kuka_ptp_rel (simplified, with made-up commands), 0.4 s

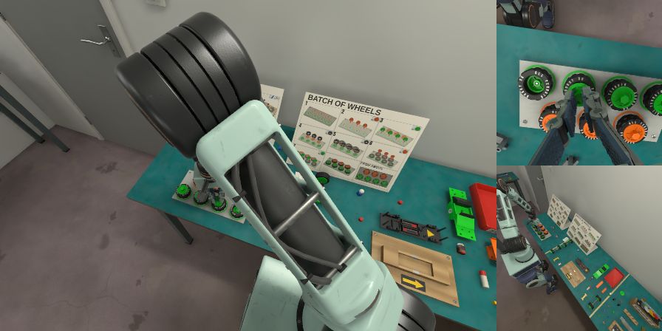R joints -73 45 -18 112 29 28 10, 266 383 75, -1 0 -100, -40 92 1, 12. Torso joints 402. Base. Camera -13 160 767, 53 20 -82, 35 -94 0

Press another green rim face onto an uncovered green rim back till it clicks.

PTP_REL {A1 0.85, A2 1.77, A3 1.16, A4 -0.45, A5 0.63, A6 -1.51, A7 -0.52}
GRIP(7.1)
